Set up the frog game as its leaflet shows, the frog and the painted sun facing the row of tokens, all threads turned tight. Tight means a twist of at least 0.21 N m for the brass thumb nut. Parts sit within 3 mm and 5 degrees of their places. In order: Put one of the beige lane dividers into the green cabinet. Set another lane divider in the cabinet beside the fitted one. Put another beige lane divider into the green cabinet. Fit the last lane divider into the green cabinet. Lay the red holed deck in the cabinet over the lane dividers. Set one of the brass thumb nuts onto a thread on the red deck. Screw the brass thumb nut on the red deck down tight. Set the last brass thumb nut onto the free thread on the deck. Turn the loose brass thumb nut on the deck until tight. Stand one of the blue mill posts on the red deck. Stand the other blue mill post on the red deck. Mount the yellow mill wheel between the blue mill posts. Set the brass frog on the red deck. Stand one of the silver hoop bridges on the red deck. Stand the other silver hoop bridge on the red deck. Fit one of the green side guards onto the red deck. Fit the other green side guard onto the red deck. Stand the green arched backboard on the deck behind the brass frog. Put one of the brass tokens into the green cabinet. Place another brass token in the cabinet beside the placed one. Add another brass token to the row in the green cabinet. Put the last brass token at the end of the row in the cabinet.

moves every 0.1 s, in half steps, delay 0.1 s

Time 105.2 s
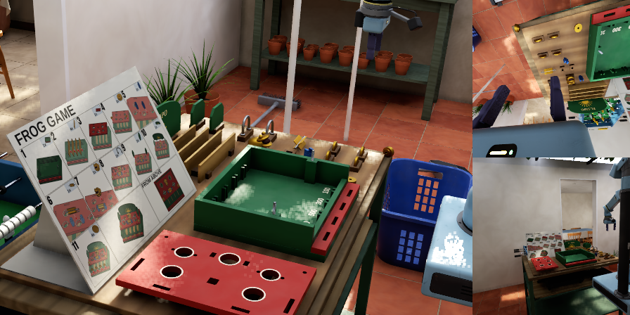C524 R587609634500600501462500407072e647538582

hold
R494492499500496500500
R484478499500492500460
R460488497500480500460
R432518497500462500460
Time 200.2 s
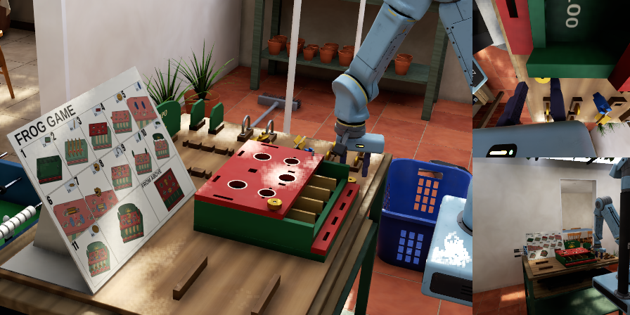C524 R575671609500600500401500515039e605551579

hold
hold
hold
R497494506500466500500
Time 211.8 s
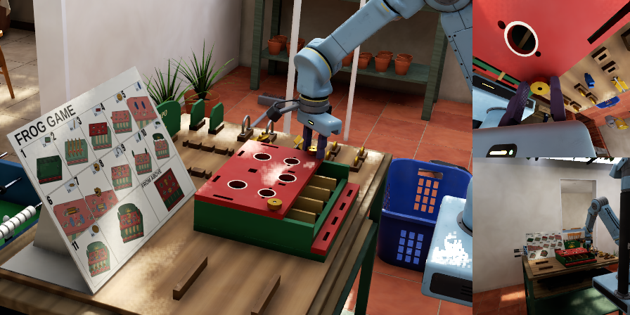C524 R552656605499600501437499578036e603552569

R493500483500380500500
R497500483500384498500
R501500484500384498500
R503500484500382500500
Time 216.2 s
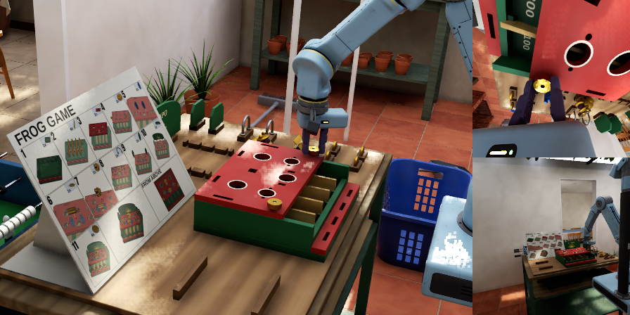C524 R551655601499600501400500497025e607550576

R502502511500614502500
R505502509500614502500
R507502507500614502500
R509502506502614502500
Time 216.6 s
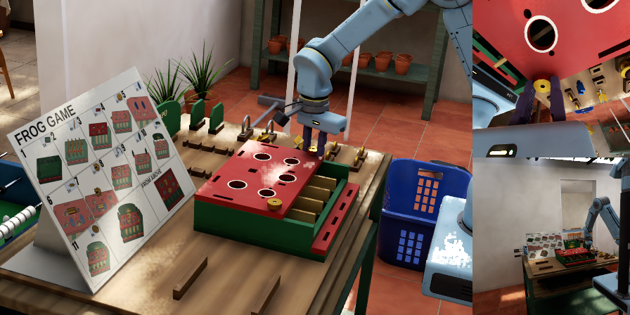C524 R552655604500600501431499572025e604551570

R510502504502614502500
R510500500502614502500
R508500499502596502500
R504500499502552502500
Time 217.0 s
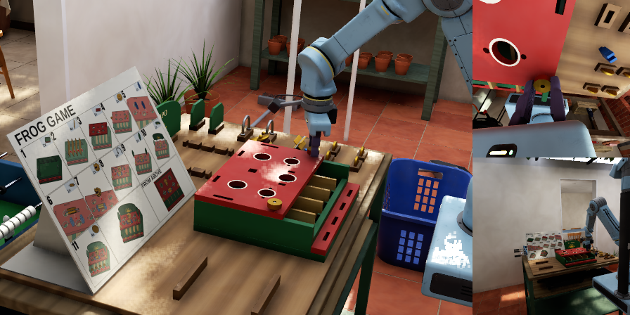C524 R554655605500600500498500600025e602554562

R500500500502518502500
hold
hold
R498500500502498502511
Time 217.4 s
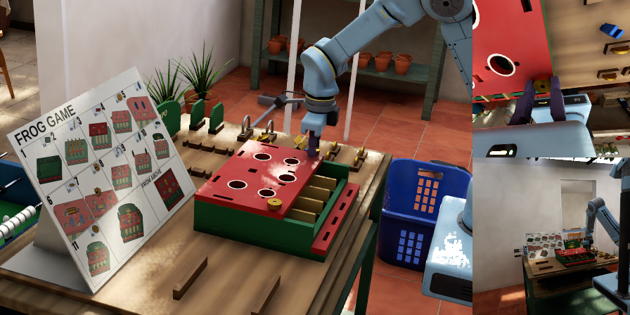C524 R556655604500600501532500595025e601555559

hold
hold
hold
R498500500500496500500
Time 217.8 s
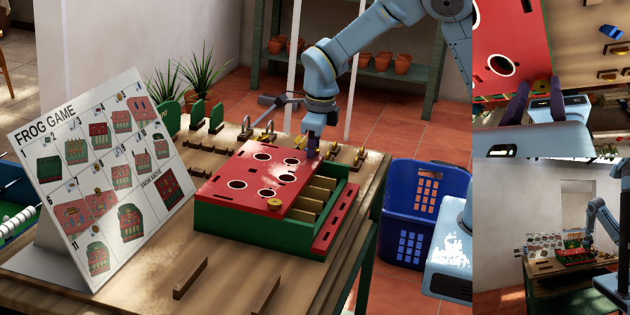C524 R555655605499600501532499595036e602554559

R499500504500490500500
R497500506500470500500
R493500505500428500500
R486500502500394498500
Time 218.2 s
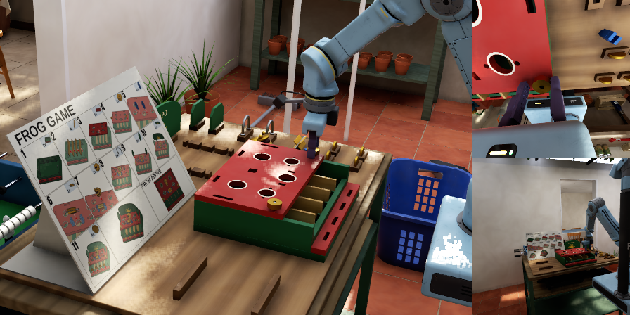C524 R555655605499600501522499598036e602554561

R484500497500382498500
R483500493500382498500
R486500490500380500500
R488500488500384500500
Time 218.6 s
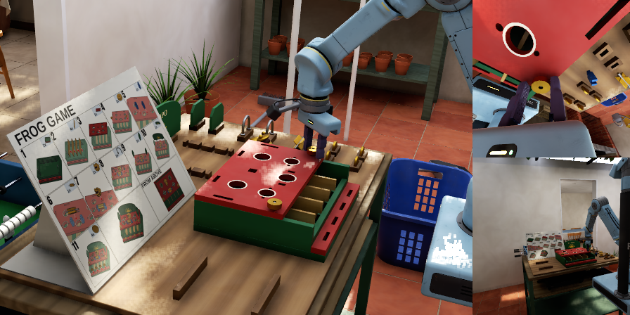C524 R552655605499600501452499588036e604552569

R492500487500382498500
R497500483500380498500
R499500484500384500500
R503500482500382500500
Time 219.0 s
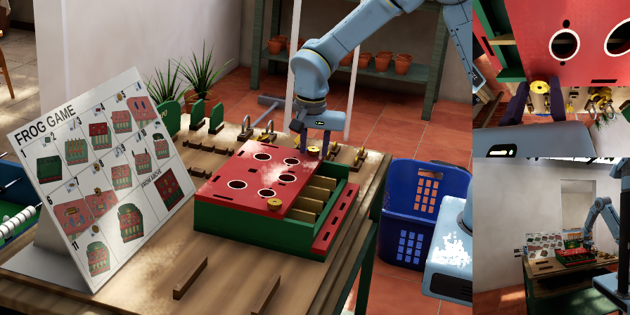C524 R550655602499600501400499507036e606550576

R507500485500382498500
R510500486500380498500
R514500490500382500500
R515500492500382500500
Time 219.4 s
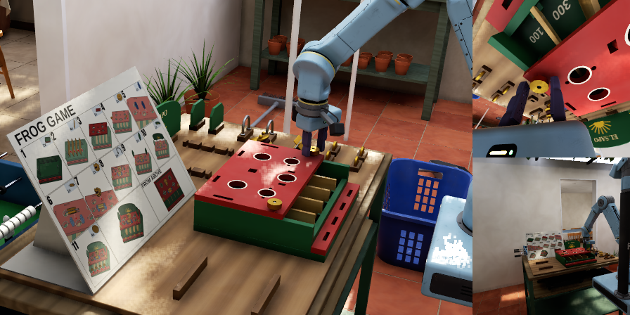C524 R551655599499600501424500435036e609549581

R517500495500384500500
R516500499500386500500
R516500503502390500500
R513500504502392500500
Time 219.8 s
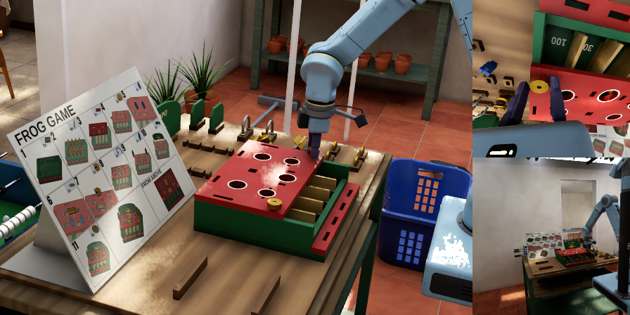C524 R554655597499600500502500400036e613548586

R513500508500392498500
R512500512500392498500
R510500514500392500500
R506500513500394500500
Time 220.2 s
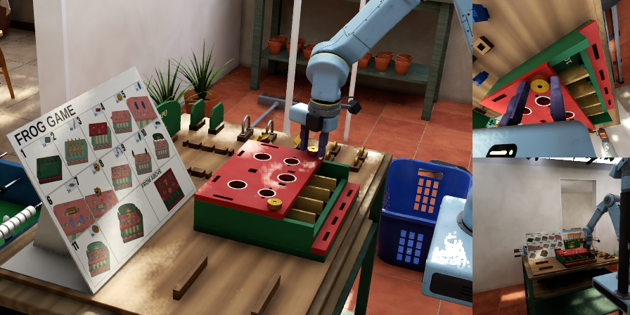C524 R558655599499600501581501441036e616547591

R502500514500394500500
R499500516500392498500
R498500514500408498500
R493500507500442500500
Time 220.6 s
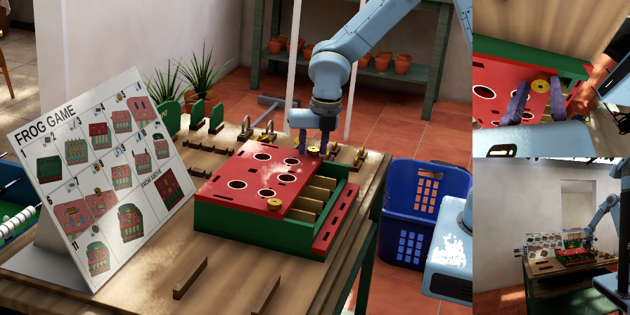C524 R558655602499600501598501518036e617548597

R492500501500472500464
R496500499500490500500
hold
hold
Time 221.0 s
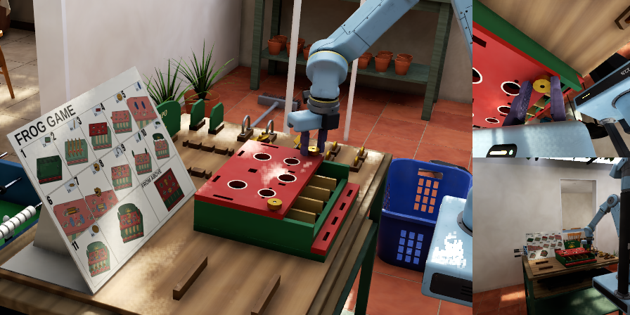C524 R557655603499600501589500545032e617548600

hold
hold
R500500498500520500500
R501500492500562502500
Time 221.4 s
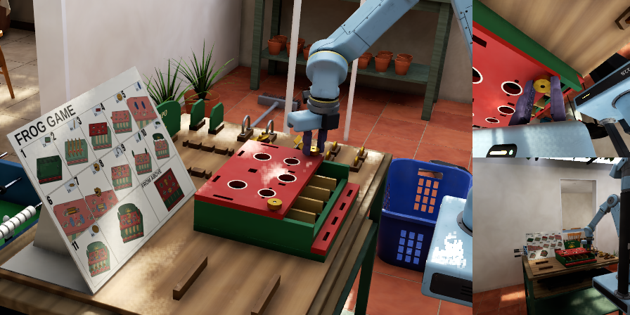C524 R557655603499600501589500545025e617548600

R502502488500596502500
R500500488500608502500
R498500488500608502500
R494500489500606502500
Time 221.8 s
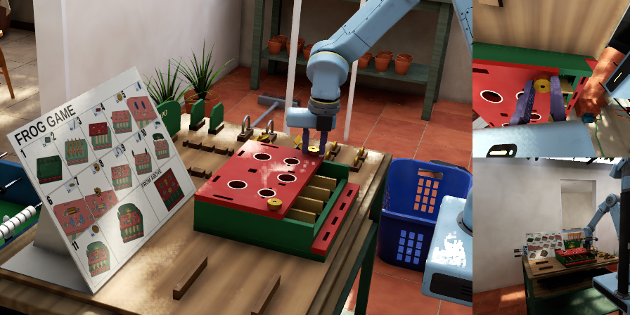C524 R557655601499600501600501495025e616548595

R492500489500608502500
R491500490500608502500
R489500492500606502500
R489500494500610502500
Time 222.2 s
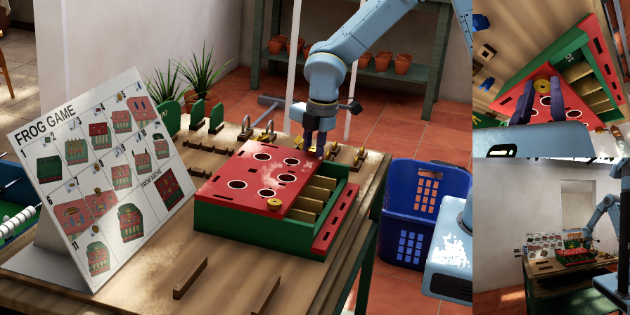C524 R556655599500600501566501425025e614548590

R487500496502612502500e485502469
R486500500502612502500e485502469
R488500502500612502500e486504473
R489500504500612502500
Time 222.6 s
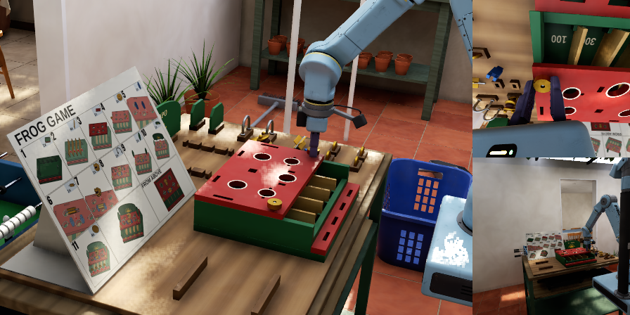C524 R554655598499600501479501402025e611548584

R489500506500614502500
R490500509500614502500
R492500509500612502500
R496500510500612502500
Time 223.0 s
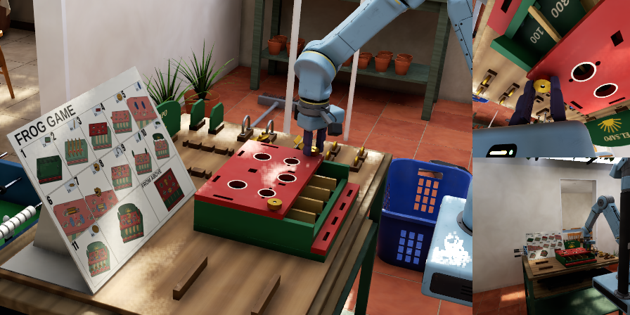C524 R552655600499600501413500451025e608549579

R498500512500614502500
R500500510500612502500
R502500511500612502500
R505500509500614502500
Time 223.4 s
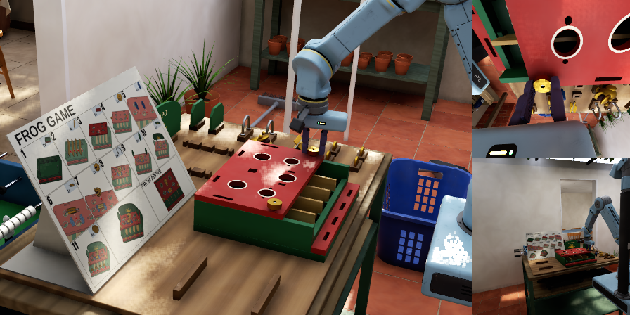C524 R551656602500600501402499522025e606551574

R507500507502612502500
R509500506502614502500
R510500504502612502500
R510500500502612502500
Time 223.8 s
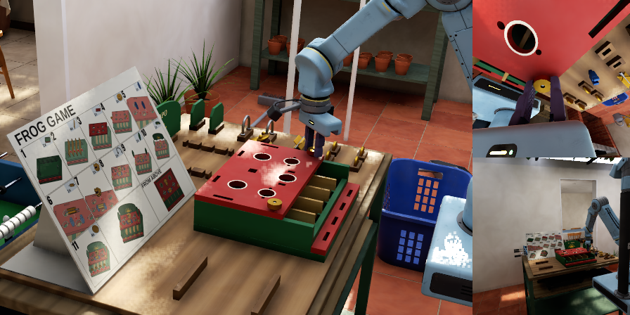C524 R553656604500600501462499592025e603552567

R510500500502606502500
R506500499502568502500
hold
hold
